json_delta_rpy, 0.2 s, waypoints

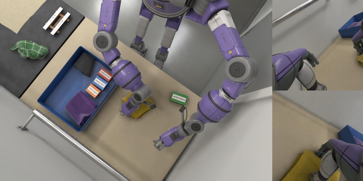R 543 74 21, -13 7 -99, 88 -46 -14, 55, tips 15 12 125, 21 82 126, 4 82 125, -13 80 122. L 620 270 126, 22 -14 -97, -81 52 -26, 66, tips 15 -6 124, 21 -87 125, 4 -87 125, -13 -87 122. Base. Camera 615 128 1302, -14 -6 -99, -40 92 0

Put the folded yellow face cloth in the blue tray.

{"right": {"position": {"x": -1.9, "y": 1.4, "z": 0.0}, "rotation": {"roll": 0.0, "pitch": 0.5, "yaw": 0.0}, "grip": 0.41, "thumb": {"thumb_x": 0.0, "thumb_y": 12.0, "thumb_z": -2.0}, "index": {"index_x": 0.0, "index_y": -7.0, "index_z": -1.0}, "middle": {"middle_x": 0.0, "middle_y": -4.0, "middle_z": -1.0}, "ring": {"ring_x": 0.0, "ring_y": -2.3, "ring_z": 0.0}}, "left": {"position": {"x": 0.0, "y": 0.0, "z": -0.1}, "thumb": {"thumb_x": 0.1, "thumb_y": 0.5, "thumb_z": 0.0}, "index": {"index_x": 0.0, "index_y": -0.2, "index_z": 0.0}, "ring": {"ring_x": 0.0, "ring_y": -0.2, "ring_z": 0.0}}, "base": {"forward": -0.2, "left": 0.0, "turn_left": 0.0}}
